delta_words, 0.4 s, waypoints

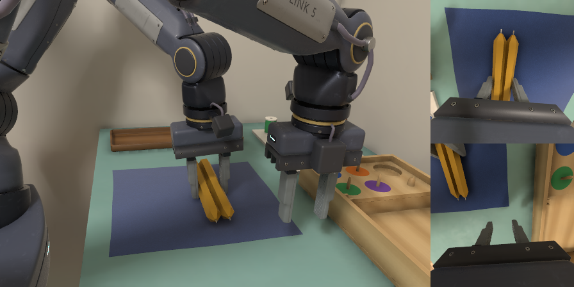R 131 260 419, 0 100 0, 97 0 23, 42. L 3 305 549, 9 100 2, -97 9 -23, 41. Base. Camera 323, 2 37 93, 100 -4 0

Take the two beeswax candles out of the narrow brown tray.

R right 1 tipaway 0 close 17 L down 1 tipaway 0 open 13 B500500500
